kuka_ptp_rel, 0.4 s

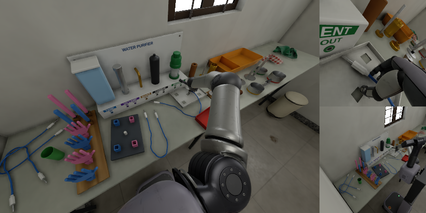R joints 112 50 10 64 87 32 -74, 524 -546 16, 15 4 -99, 23 -97 -1, 15, tips 13 20 104, 13 59 105, 5 37 62, -8 34 55. Torso joints 808. Base. Head -29 53. Camera 116 -39 623, 53 -29 -80, -48 -87 0

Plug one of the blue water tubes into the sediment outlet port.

PTP_REL {A1 3.57, A2 0.84, A3 -0.99, A4 1.87, A5 -0.57, A6 1.12, A7 -0.93}
GRIP(14.5)
